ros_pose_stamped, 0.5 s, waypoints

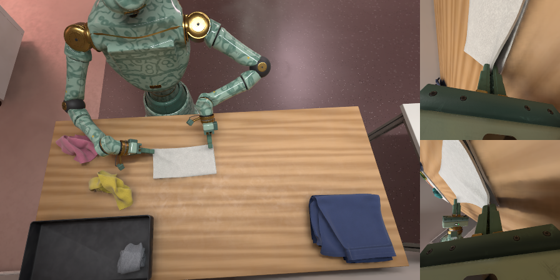R 494 -37 30, -2 78 -63, -23 -62 -75, 2. L 490 249 25, 76 3 -65, -65 -2 -76, 4. Base. Camera 882 211 1108, -36 3 -93, 10 99 0
right_pose: {position: {x: 0.4937, y: -0.0367, z: 0.0305}, orientation: {x: -0.898, y: 0.100, z: 0.056, w: 0.426}}
right_gripper: {position: 0.0024}
left_pose: {position: {x: 0.4899, y: 0.2490, z: 0.0253}, orientation: {x: -0.651, y: 0.633, z: -0.289, w: 0.302}}
left_gripper: {position: 0.0037}
base: {forward: 0.0000, left: 0.0000, turn_left: 0.000}

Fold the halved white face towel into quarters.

right_pose: {position: {x: 0.4929, y: -0.0364, z: 0.0318}, orientation: {x: -0.898, y: 0.098, z: 0.053, w: 0.425}}
right_gripper: {position: 0.0174}
left_pose: {position: {x: 0.4899, y: 0.2493, z: 0.0277}, orientation: {x: -0.652, y: 0.634, z: -0.287, w: 0.302}}
left_gripper: {position: 0.0144}
base: {forward: 0.0001, left: 0.0001, turn_left: 0.000}
